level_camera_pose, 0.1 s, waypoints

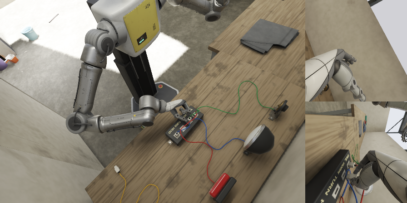R 50 789 340, 59 61 -52, 70 -7 71, 6, tips 16 33 134, 17 62 135, 7 49 68, -11 47 60. L 367 381 642, 1 -16 -99, -99 -12 1, 104, tips 9 10 133, 25 -112 135, 6 -113 135, -11 -113 131. Camera 1728, -15 86 49, 99 17 0
R512697335559561448570493571006t500500500i500500500m500500500r500500500 L592595411501484401401488501104t500500500i500500500m500500500r500500500

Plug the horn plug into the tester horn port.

R512697335559562448570493571000t505540481i508461477 L592595410501484401401488501104
